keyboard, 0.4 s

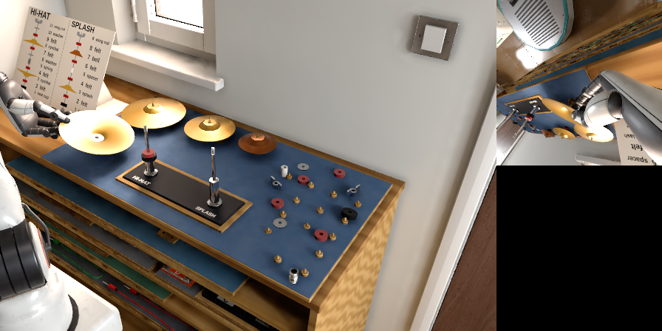R -494 655 1120, 99 8 -12, -8 100 0, 0, tips 22 56 176, 30 74 178, 6 75 177, -17 72 173, -39 73 155. Base. Camera 752, 1 58 82, 100 -2 0

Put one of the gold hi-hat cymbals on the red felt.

> a3 r34 k1 l7
